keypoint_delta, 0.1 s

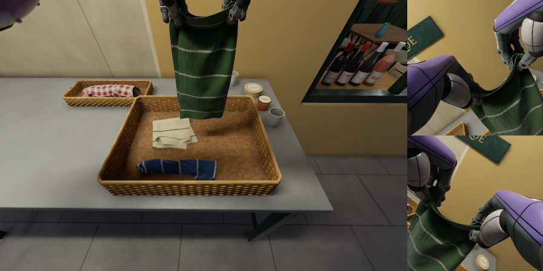R 53 76 375, -15 92 37, -20 -40 90, 0, tips 16 43 122, 21 57 125, 4 55 124, -13 53 122. L -49 76 375, 15 92 38, -19 40 -90, 0, tips 16 -41 125, 22 -54 127, 4 -50 126, -12 -45 120. Base. Head 0 49. Camera 464, 0 75 66, 100 0 0

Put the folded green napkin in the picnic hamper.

R499500500t500507498i500493498m500499500r500500500 L499500500t501482493i498513495m500506497r500500500 B503487500 E500500
